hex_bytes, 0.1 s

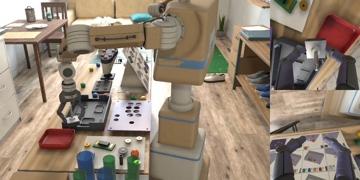R 122 586 1683, 0 100 0, -22 0 -98, 46, tips 0 -32 146, 0 31 147. L -293 656 1098, 0 100 -1, -92 -1 -39, 47, tips 0 34 145, 0 -29 146. Base. Camera 749, -1 43 90, 100 2 0

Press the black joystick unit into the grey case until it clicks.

7FE7FA803800800800A278008008008008008007517667E77FA8038C8BE9800800800800800800800800800
